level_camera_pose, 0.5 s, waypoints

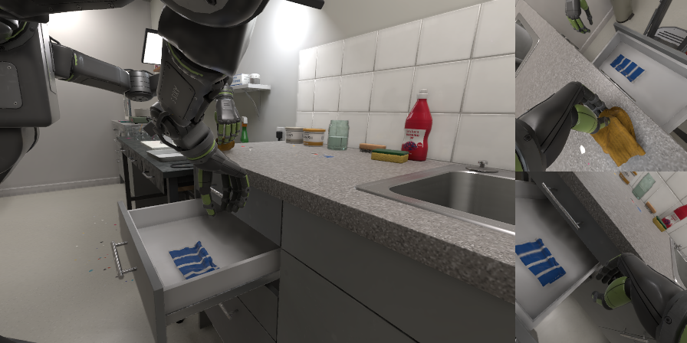R -77 199 518, 1 100 1, 59 -1 81, 24, tips 15 27 124, 21 66 125, 4 66 125, -12 67 121, -28 68 109. L -126 96 907, -12 95 30, -33 -33 88, 5, tips 16 -34 125, 21 -55 126, 4 -52 126, -13 -50 122, -27 -52 109. Base. Camera 1052, 0 22 97, 100 -2 0
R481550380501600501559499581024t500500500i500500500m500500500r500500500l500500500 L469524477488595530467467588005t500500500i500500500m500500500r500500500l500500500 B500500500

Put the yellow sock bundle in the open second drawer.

Ri500501500 L464506476481590539461456581000t502477492i498514496m501508496r500502500l500502500
